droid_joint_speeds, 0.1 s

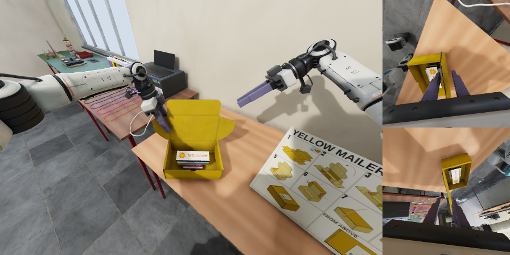R joints 86 35 -65 48 -60 92 -51, 605 -178 306, 0 75 -66, -93 24 28, 36. L joints 95 26 -101 60 -64 75 -58, 593 126 172, -2 -33 -94, 100 3 -3, 36. Torso joints 397. Base. Camera 154 3 572, 74 3 -67, 4 -100 0

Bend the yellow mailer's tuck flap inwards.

[0.05, -0.48, 0.09, -0.63, -0.14, -0.29, -1.08, 0.72, -0.06, -0.02, 0.04, 0.00, 0.00, -0.11, -0.06, 1.00, 0.000, 0.000, 0.000, 0.00]
